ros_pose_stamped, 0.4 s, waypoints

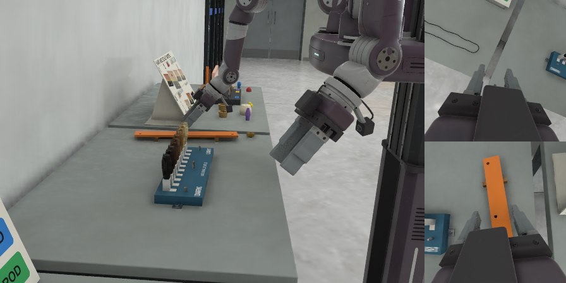R 526 -362 74, 63 11 -77, 16 -99 0, 72. L 252 482 231, 60 15 -78, 26 -97 1, 46. Base. Camera 327 1191 474, 7 -95 -29, -100 -8 3
right_pose: {position: {x: 0.5257, y: -0.3624, z: 0.0742}, orientation: {x: -0.937, y: -0.074, z: -0.341, w: 0.029}}
right_gripper: {position: 0.0717}
left_pose: {position: {x: 0.2516, y: 0.4822, z: 0.2311}, orientation: {x: -0.936, y: -0.123, z: -0.326, w: 0.040}}
left_gripper: {position: 0.0464}
base: {forward: 0.0000, left: 0.0000, turn_left: 0.000}

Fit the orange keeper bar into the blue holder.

right_pose: {position: {x: 0.5302, y: -0.3634, z: 0.0605}, orientation: {x: -0.937, y: -0.074, z: -0.341, w: 0.029}}
right_gripper: {position: 0.0677}
left_pose: {position: {x: 0.2512, y: 0.4821, z: 0.2308}, orientation: {x: -0.937, y: -0.120, z: -0.326, w: 0.040}}
base: {forward: 0.0002, left: 0.0003, turn_left: 0.000}
